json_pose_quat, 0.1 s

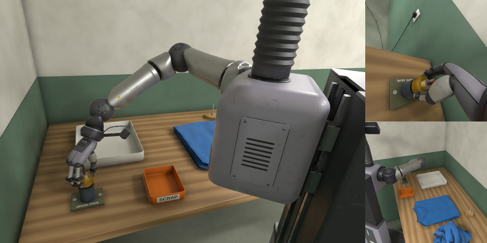R 473 -3 81, 0 1 -100, 12 99 1, 35, tips 13 15 105, 20 62 106, 5 63 106, -8 36 47. Base. Camera 68 414 526, 27 -86 -43, -94 -33 7
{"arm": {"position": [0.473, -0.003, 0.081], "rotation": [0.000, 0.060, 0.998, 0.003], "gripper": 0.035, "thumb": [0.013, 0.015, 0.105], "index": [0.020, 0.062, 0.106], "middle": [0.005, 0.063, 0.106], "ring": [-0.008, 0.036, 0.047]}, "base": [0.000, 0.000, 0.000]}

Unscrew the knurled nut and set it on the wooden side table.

{"arm": {"position": [0.474, -0.003, 0.082], "rotation": [0.002, -0.009, 1.000, 0.000], "gripper": 0.020, "thumb": [0.013, 0.026, 0.103], "index": [0.020, 0.055, 0.104], "middle": [0.005, 0.055, 0.104], "ring": [-0.008, 0.035, 0.047]}}
